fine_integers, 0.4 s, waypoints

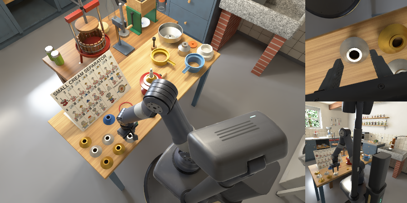R 392 98 59, 1 1 -100, 1 100 1, 54. Base. Camera 17 348 1155, 33 -39 -86, -76 -65 1
39226,9815,5933,134,31340,112,5382,0,0,0

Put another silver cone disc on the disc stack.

39563,9252,3028,131,31337,115,5382,10,-18,2
